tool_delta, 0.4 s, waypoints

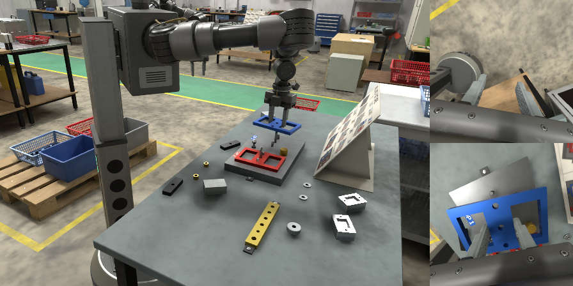R 257 447 1123, 0 100 -1, 80 0 -60, 45. L -84 421 1784, 0 100 0, 92 0 39, 55. Base. Camera 1422, 1 44 90, 100 -3 0

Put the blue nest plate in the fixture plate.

R513495511500501482490 L500500500500499500500 B500500501
